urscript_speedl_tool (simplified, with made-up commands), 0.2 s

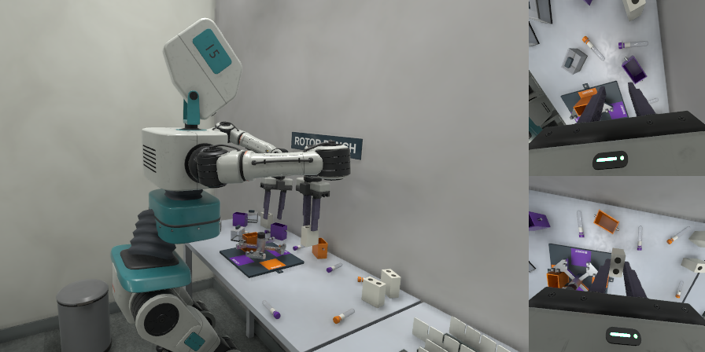R 176 387 1145, 1 100 0, 54 0 -84, 31. L 48 425 1366, -9 99 -7, 92 11 39, 53. Base. Camera 1232, 1 18 98, 100 -3 0

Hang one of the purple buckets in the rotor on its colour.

right: speedl(in_tool([-0.135, -0.222, -0.064, 0.00, 0.00, 0.00]), a=5)
right: rq_move(206)
left: speedl(in_tool([0.070, 0.131, 0.000, -0.29, 0.02, -1.44]), a=5)
left: rq_move(149)
set_base([0.000, 0.000, 0.00])
